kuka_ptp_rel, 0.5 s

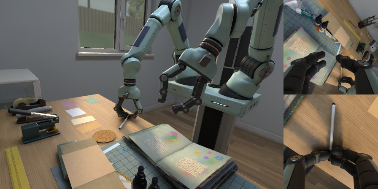R joints -30 55 -35 101 5 39 40, 598 -159 4, 0 0 -100, 57 -82 0, 3, tips 0 -15 159, 15 11 160, -15 11 160. L joints -28 32 -34 101 19 34 97, 697 169 218, 42 -27 -87, 53 -71 47, 30, tips 0 27 177, 15 -26 178, -15 -25 178. Torso joints 453. Camera 1084 441 382, -66 -69 -30, -74 67 8

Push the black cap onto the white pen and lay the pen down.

R: GRIP(7.6)
R: SET_thumb({thumb_x 0.0, thumb_y -12.8, thumb_z 6.2})
R: SET_index({index_x 0.0, index_y 8.5, index_z 2.3})
R: SET_middle({middle_x 0.0, middle_y 8.3, middle_z 2.1})
